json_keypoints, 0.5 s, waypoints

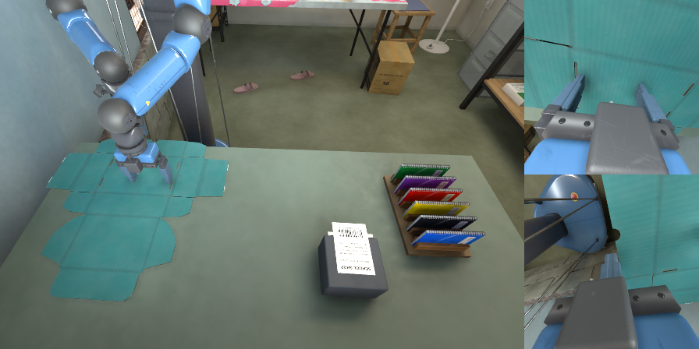R 294 -11 867, 0 0 -100, 100 0 0, 0. L 465 73 855, 1 0 -100, 3 -100 0, 94. Base. Camera 880 422 1455, -60 -4 -80, -8 100 1
{"right": {"points": [293.0, -10.8, 986.7, 283.5, -11.1, 866.7, 303.5, -11.1, 866.8]}, "left": {"points": [463.7, 73.4, 974.8, 466.4, 16.7, 854.8, 462.9, 130.2, 854.8]}, "base": [0.0, 0.0, 0.000]}

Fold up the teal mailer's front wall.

{"right": {"points": [296.6, -12.0, 970.6, 286.2, -12.4, 850.6, 307.6, -12.4, 850.7]}, "left": {"points": [463.1, 74.6, 961.6, 466.0, 17.8, 841.5, 462.3, 131.8, 841.7]}}
